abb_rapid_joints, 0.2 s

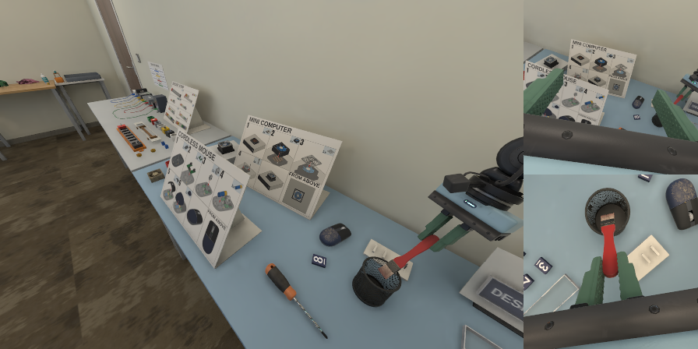R joints 117 64 -88 99 -68 90 -77, 471 -319 197, -13 32 -94, 92 39 0, 17. L joints 54 115 39 134 -65 55 41, 317 228 582, 87 -38 -32, -42 -90 -6, 110. Torso joints 427. Base. Camera 190 11 550, 79 10 -60, 13 -99 0
T_ROB_R: MoveAbsJ [117.3,63.8,-88.3,99.0,-68.4,89.5,-77.2], vmax, fine, tool0;
T_ROB_R: g_MoveTo 17.4;
T_ROB_L: MoveAbsJ [54.1,114.8,38.5,134.3,-65.0,55.3,41.0], vmax, fine, tool0;
T_ROB_L: g_MoveTo 110.0;
Set_torso [426.7];
Set_base [0.0,0.0,0.0];

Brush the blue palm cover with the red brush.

T_ROB_R: MoveAbsJ [119.2,63.8,-86.9,98.3,-67.4,90.6,-71.7], vmax, fine, tool0;
T_ROB_R: g_MoveTo 0.4;
